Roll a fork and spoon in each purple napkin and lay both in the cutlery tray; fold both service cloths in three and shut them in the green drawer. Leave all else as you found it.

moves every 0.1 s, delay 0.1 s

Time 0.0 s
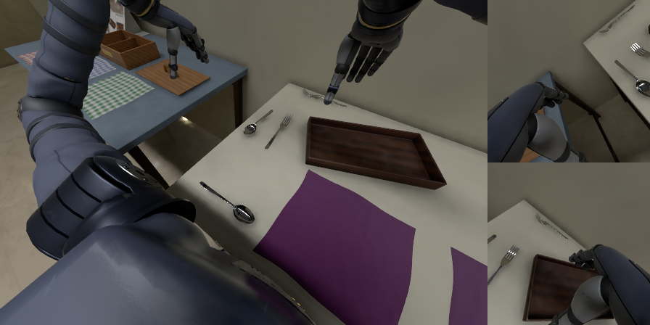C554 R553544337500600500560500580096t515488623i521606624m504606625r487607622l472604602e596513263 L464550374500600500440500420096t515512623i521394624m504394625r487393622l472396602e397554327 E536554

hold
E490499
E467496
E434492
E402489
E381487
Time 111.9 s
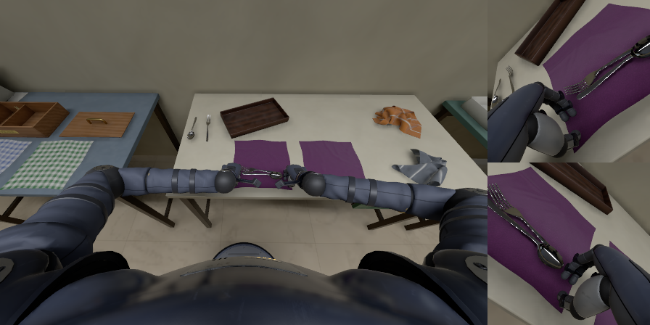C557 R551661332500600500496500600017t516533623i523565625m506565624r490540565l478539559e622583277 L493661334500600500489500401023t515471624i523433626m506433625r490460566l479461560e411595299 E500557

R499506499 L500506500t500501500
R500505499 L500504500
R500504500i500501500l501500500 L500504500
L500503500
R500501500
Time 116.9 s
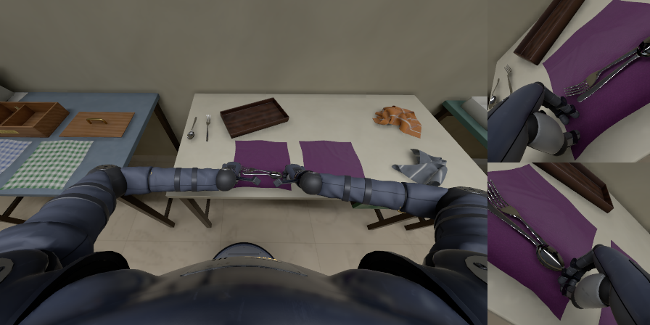C557 R551663334500600500496500600008t516539624i525562627m507561625r490542560l479540556e620584278 L493663337500600500489500401024t515473624i526434628m504434627r490460564l478461558e412595300 E500557

R501500490t499486500i499510499m499510500r500500502 L500500498t500507500i499492498m501491499
R500500490r500500502l500500502 Li498498499m501496500r500500501l501500501
R500500492m499502500r500500502
R500500496r500500502 L500500499t501499501
Rr500500502
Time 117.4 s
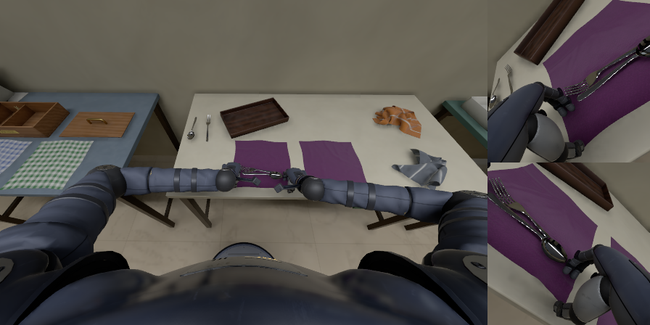C557 R551663329500600500496500600043t515518625i524577626m506576625r490541564l478539560e622584276 L493663337500600500489500401046t514484624i524423626m506423626r490460566l479461559e412595300 E500557

Rr500499501 Lt500499500
Rr500499501
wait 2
R500500500
R500501500 L500501500
R500502499 L500502500
R500503499 L500503500
R500505500 L500504500
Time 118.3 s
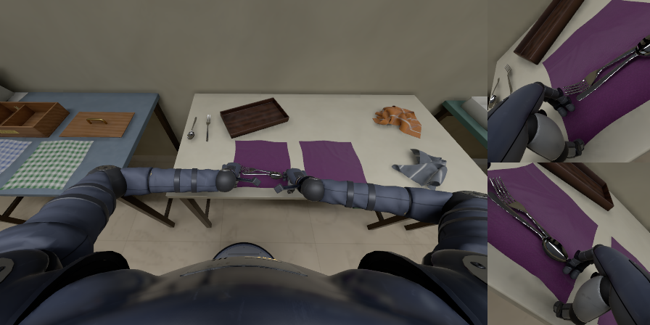C557 R551663329500600500496500600044t515518625i524577626m506576625r490540566l478539560e622585275 L493663336500600500489500401045t515483624i524423626m506423626r490460566l479461559e412595300 E500557

R500505500 L500505500
R500504500 L500504500
Lm501500500
Rt501500500
Li499501500
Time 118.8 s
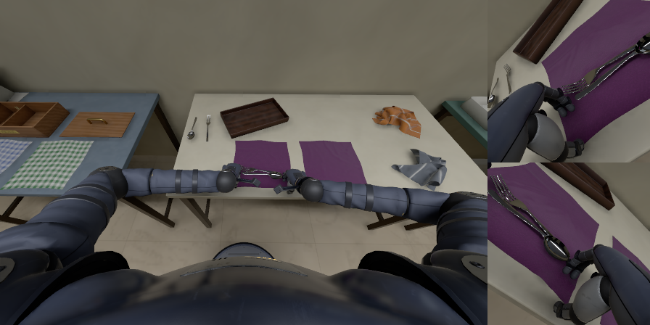C557 R551665329500600500496500600044t514518625i524576626m506576625r490540566l478539560e621585276 L493665337500600500489500401044t515483624i524423626m506424625r490460566l479461559e413596300 E500557

Rt501501500i500499500m500499500 Lt500499500i499502500m500501500
Rt501504500i500498500 Lt501495500i500503500m500502500
R500502501t501510498i499495499m500496499r500500498l500500498 Lt501486498i500507499m500506499r500500497l500500498
Rt502518497i499492499m500493498r500500497l501500497 L500503501t502477495i499512498m499511497
R500502502t502525494i499487498m500488497r500500497 Lt502474492i499514497m499514496r500500497l501500497
R500502502t501517495r500500497l501501497 L500502501t502481494i499513497m499512497r500500497
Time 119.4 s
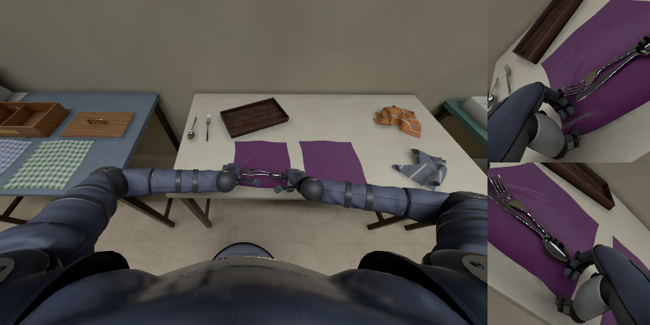C557 R551665330500600500496500600025t516531622i523570625m506570624r490540564l479539557e621585276 L493665337501600500489500401017t516465621i523433624m506433623r490460564l479461557e413596300 E500557

Rt501515495i499489498m500490498r500500497 L499501501t501493499i499507499m500506500r500500497l501500498
R500501501i499492499m500493499r500500497l500500498 Lt500501502i500503500r500500497l500500498
Rt498484506i501507502m500505503r500500505l500499504 L500500501t499505503i500501501
R500500502i502508503m500506504r500500503l500499502 L500500502t499506503i500500501m500499501
R501500502t498486505r500500505l500500504 Lt499508503i501498501m500498502r500500502l500500502
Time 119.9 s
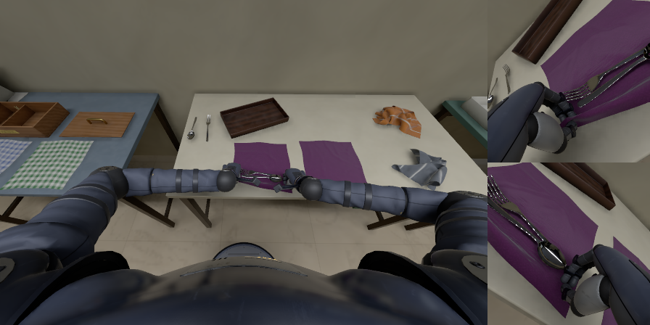C557 R551665330500600500496500600008t516539621i523561624m506563624r490540563l479539557e621586276 L493665338500600500489500401001t516457620i523442623m506441622r490460560l479461554e413596300 E500557

R501501502t500499501i501503501m500500501r500500502 L500501502t499510504i501496502m501496503l500500504
R500502503t501507499i500498500m500497499r500501500l501500500 L500501502t499507503i501495502r500500505l500500505
R500502503t502516495i499494498m500493497r500500497l500500497 L500501502t500501501i500497501m500499501
Rt502523492i498489497m499490496 Lt501492498i500503499m500504499r500499501l501500500
R500502502t502520491i498490496m499490496r500500497l500500497 L500502502t501483494i499507498m499508497r500499498l500500497
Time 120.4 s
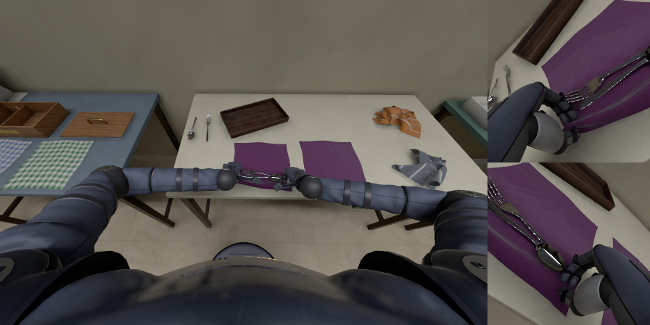C557 R551665332500600500496500600001t516543621i523559624m506559623r490540564l479539557e621586277 L493665338501600500489500401012t515466624i523438625m506439625r490460565l479461559e413595300 E500557

R500501502t501513494i499493497r500500497l501501498 Lt502477491i498511497m499510496r500500497l501500497
R500500502t499488506i501503503m501503504r500500504l500500504 L500501501t502482492i498509497m499509496r499500497l501500497
R500500502t499489506i501502503m501502504 L500501501t502484492r499500497
R500501502t499493505i501501502m501500503 L500501502t503483492i499510496m500508496r500500497l500500498
R500502502t500501501i501498501m500497501 Lr500499497l500500498
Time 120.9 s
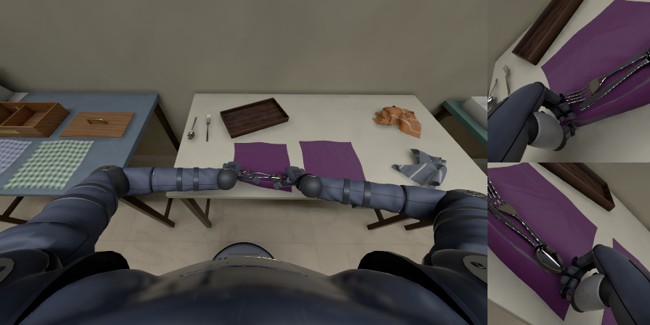C557 R551665333500600500496500600000t515541624i523556625m506556625r491540566l479539560e620586277 L494665339500600500489500401000t515455621i522443624m505445623r490460560l479461555e413595300 E500557

R500502502t500504500i501496500m500496500 L500501502l500500498
Rt500505500i500495500m500495500 Lt502483492m500509496r500499498l500499498
Ri500495500m500495500 Li498511496r500499498
Rt500504500i500495500m500495500 Ll500499499
Ri500494499m500495500 Lt502482492r500499499l500499499
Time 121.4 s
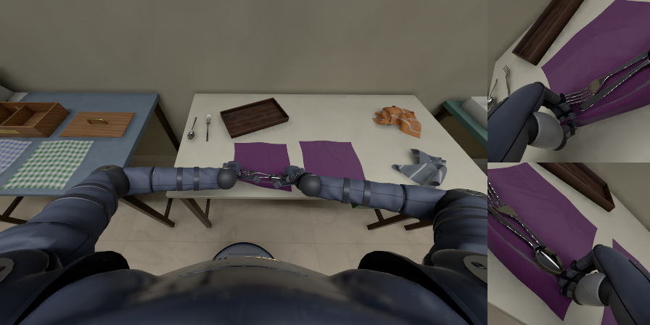C557 R551664333500600500496500600000t515543625i524552626m506551626r490540566l478539560e620585278 L494665340500600500489500401000t516455621i523443624m506445623r490458557l478460552e414595301 E500557

Rt501513496i498492498m499493497r500500499l501500499
Rt502524490i496488495m499489494r500500497l501500497 Lm500509496r499499499l500499499
Rt504534484i494485493m498485491 Lt502482491
Rt503532485r500500497l500500497 Li498512496m499510495
Rr500500497l500500497 Lt502481491
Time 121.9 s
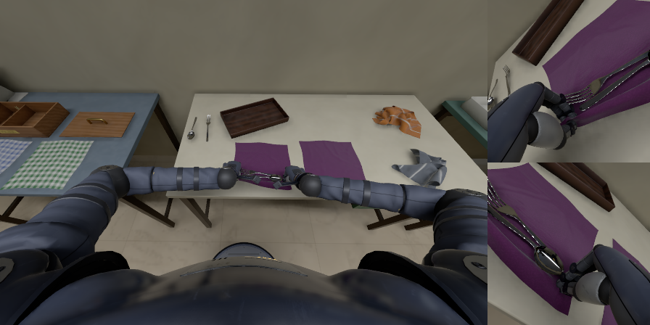C557 R551665333500600500496500600000t516547625i526549625m506547625r491540564l479539557e620585278 L494665340500600500489500401000t516454621i523443624m507445624r490457556l478458551e414595301 E500557

hold
Rr500500497l501501498 Lm500510495
R501499500l501501498 Li498512495
R503493501l500500498
R502492502t502523489i494489495m499492494l500500499
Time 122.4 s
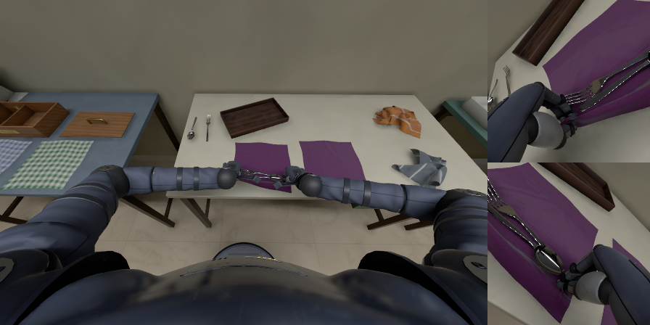C557 R551664333500600500496500600000t516548624i526549625m506546625r491540560l479540554e620585277 L494665340501600500489500401000t516455622i524443625m506445624r489457556l478458551e414595300 E500557

R501496501t500500498i498503500m500508499r499500502l500500502
R500499500t499477501i499520501m501523501r499500504l500499504
Rt499471501i499521500m501527502r500499504l500499503
Rt499476501i500516500m500520501r500500502
Rt500488499i499510499r500500502l500500502
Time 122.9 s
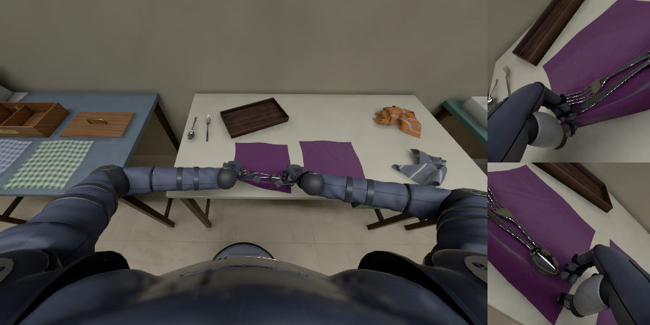C557 R551662333500600500496500600028t515526625i525568626m506570626r490539563l479539556e621584277 L494665340500600500489500401000t516455622i524443625m506445624r489457556l478458551e413595300 E500557

hold
Rr500500502
Rr500501501l500500502
Rt500499500r500501501
R500501500
R500503500
